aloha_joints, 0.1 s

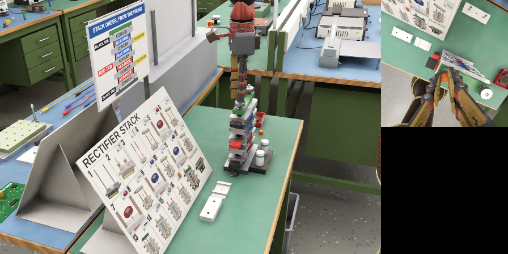R joints 17 19 38 90 0 34 155, 558 -158 256, 0 0 -100, 13 -99 0, 14. Torso joints 426. Camera 665 861 703, 3 -88 -48, -100 -2 -2
[0.292, 0.332, 0.657, 1.563, 0.003, 0.589, 2.711, 0.10, 0.426]

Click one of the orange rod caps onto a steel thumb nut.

[0.293, 0.341, 0.661, 1.558, 0.006, 0.580, 2.709, 0.00, 0.425]
